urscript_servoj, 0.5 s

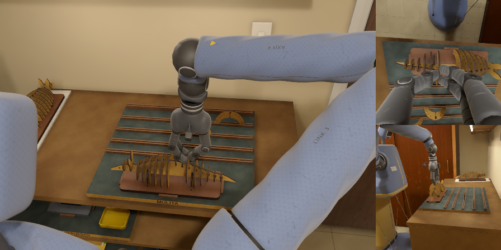R joints 128 43 -115 129 -70 23 86, 588 -173 152, -1 8 -100, 1 100 8, 0, tips 0 -9 175, 15 11 177, -15 11 177. Torso joints 591. Base. Camera -147 -307 905, 75 14 -65, 15 -99 -4
servoj([2.2400, 0.7470, -2.0036, 2.2511, -1.2187, 0.4090, 1.4951])
rq_move(255)
set_thumb([0.000, -0.009, 0.175])
set_index([0.015, 0.011, 0.177])
set_middle([-0.015, 0.011, 0.177])
set_torso([0.591])
set_base([0.000, 0.000, 0.0000])

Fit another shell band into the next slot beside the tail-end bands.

servoj([2.2332, 0.7555, -2.0041, 2.2594, -1.2112, 0.3923, 1.4801])
set_thumb([0.000, 0.017, 0.160])
set_index([0.015, -0.011, 0.166])
set_middle([-0.015, -0.011, 0.165])
set_base([0.000, 0.000, 0.0004])
